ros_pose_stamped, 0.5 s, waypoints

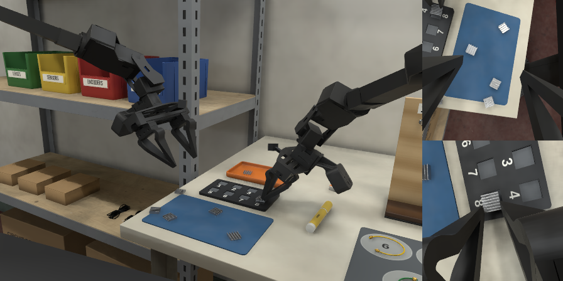R 507 -94 25, 0 47 -88, 99 -14 -8, 19. L 402 58 121, -12 -57 -81, -98 18 2, 66. Camera -176 -216 341, 90 33 -28, 35 -94 2
right_pose: {position: {x: 0.5073, y: -0.0944, z: 0.0251}, orientation: {x: -0.740, y: -0.627, z: -0.157, w: 0.187}}
right_gripper: {position: 0.0192}
left_pose: {position: {x: 0.4024, y: 0.0582, z: 0.1206}, orientation: {x: 0.612, y: -0.730, z: 0.188, w: 0.239}}
left_gripper: {position: 0.0660}

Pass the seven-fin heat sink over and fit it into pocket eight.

right_pose: {position: {x: 0.5084, y: -0.0930, z: 0.0213}, orientation: {x: -0.740, y: -0.627, z: -0.157, w: 0.187}}
right_gripper: {position: 0.0161}
left_pose: {position: {x: 0.4026, y: 0.0579, z: 0.1206}, orientation: {x: 0.612, y: -0.730, z: 0.188, w: 0.239}}
